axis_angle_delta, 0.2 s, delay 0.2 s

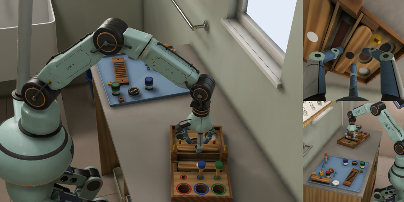R 468 -312 50, -1 -1 -100, 31 95 -1, 53, tips 0 -38 147, 28 17 146, -29 17 146. Base. Camera -55 -1416 1189, 24 75 -61, 95 -30 0

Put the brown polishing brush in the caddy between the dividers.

position: 0.0 1.0 2.6; rotation: 0.00 -0.07 1.00 0.3; gripper: 5.6; thumb: 0.0 0.1 0.0; index: 0.3 0.1 0.1; middle: -0.3 0.2 0.0
base: 0.0 0.0 0.0
